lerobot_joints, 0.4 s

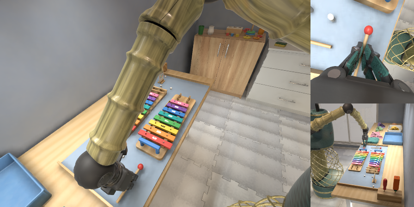R joints 119 -14 47 97 -60 -60 -11, 595 197 46, 4 -30 -95, -99 -13 0, 9. Torso joints 593. Base. Camera 371 293 581, 50 -58 -64, -78 -62 -5
{"j1.pos": 119.3, "j2.pos": -13.7, "j3.pos": 47.2, "j4.pos": 96.9, "j5.pos": -59.8, "j6.pos": -60.4, "j7.pos": -11.0, "grip.pos": 8, "t1.pos": 593.0, "forward.pos": 0.0, "left.pos": 0.0, "turn_left.pos": 0.0}

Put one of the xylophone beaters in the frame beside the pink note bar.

{"j1.pos": 124.9, "j2.pos": -6.4, "j3.pos": 49.5, "j4.pos": 103.6, "j5.pos": -61.8, "j6.pos": -62.0, "j7.pos": -19.4, "grip.pos": 6, "t1.pos": 592.8, "forward.pos": 0.0, "left.pos": 0.0, "turn_left.pos": 0.0}
